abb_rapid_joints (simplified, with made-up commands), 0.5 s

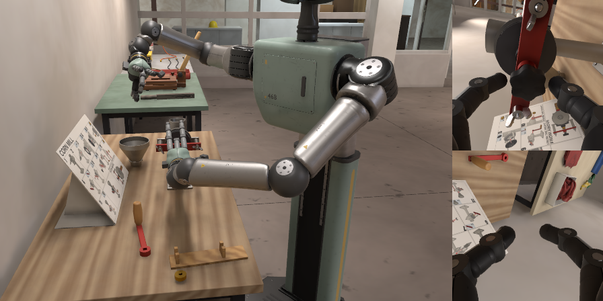R joints 99 115 -77 113 -71 48 30, 374 -452 392, 47 68 -56, -1 64 76, 24, tips 0 -22 145, 23 100 131, 0 20 146, -23 101 131. L joints 53 -3 -82 72 -40 39 39, 309 -324 199, -59 -81 -4, -5 8 -100, 41, tips 0 31 145, 23 -102 130, 0 -28 147, -23 -101 131. Torso joints 716. Base. Camera 1074 724 696, -64 -68 -36, -73 69 1
T_ROB_R: MoveAbsJ [99.3,115.0,-76.7,113.5,-70.5,48.1,30.0], v10, fine, tool0;
T_ROB_R: g_MoveTo 23.8;
T_ROB_R: Set_thumb [0.0,-21.8,144.6];
T_ROB_R: Set_index [23.0,100.1,131.5];
T_ROB_R: Set_middle [0.0,19.7,146.5];
T_ROB_R: Set_ring [-23.0,101.0,130.7];
T_ROB_L: MoveAbsJ [52.9,-2.6,-81.6,71.5,-40.3,39.2,39.4], v10, fine, tool0;
T_ROB_L: g_MoveTo 41.2;
T_ROB_L: Set_thumb [0.0,30.5,145.2];
T_ROB_L: Set_index [23.0,-101.8,130.0];
T_ROB_L: Set_middle [0.0,-28.4,146.7];
T_ROB_L: Set_ring [-23.0,-100.5,131.1];
Set_torso [716.1];
Set_base [0.0,0.0,0.0];

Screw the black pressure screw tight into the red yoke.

T_ROB_R: g_MoveTo 24.0;
T_ROB_R: Set_thumb [0.0,-22.4,144.5];
T_ROB_R: Set_index [23.0,103.5,128.1];
T_ROB_R: Set_middle [0.0,20.7,146.3];
T_ROB_R: Set_ring [-23.0,102.7,129.1];
T_ROB_L: MoveAbsJ [46.2,-7.9,-67.8,62.5,-60.3,35.4,88.9], v150, fine, tool0;
T_ROB_L: g_MoveTo 33.2;
T_ROB_L: Set_thumb [0.0,24.6,145.2];
T_ROB_L: Set_index [23.0,-102.2,130.0];
T_ROB_L: Set_middle [0.0,-23.4,146.7];
T_ROB_L: Set_ring [-23.0,-102.8,128.9];
Set_base [0.0,-0.1,0.0];
